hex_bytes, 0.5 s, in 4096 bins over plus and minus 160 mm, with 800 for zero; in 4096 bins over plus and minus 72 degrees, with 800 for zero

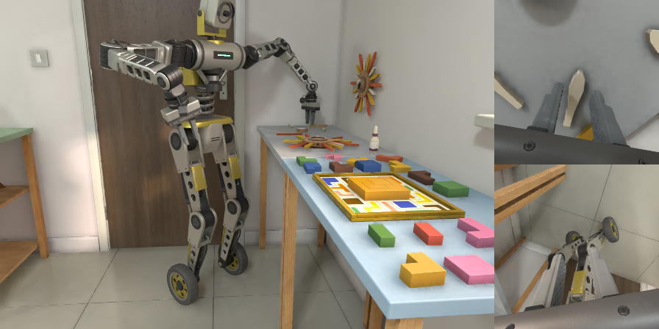R -180 205 1098, 21 92 34, -82 35 -45, 28. L 371 281 2039, 0 100 0, -52 0 85, 32. Base. Camera 1145, 0 26 97, 100 0 0

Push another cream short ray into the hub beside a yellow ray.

800800800800800800BF27F68108A8800800800B4E800800800
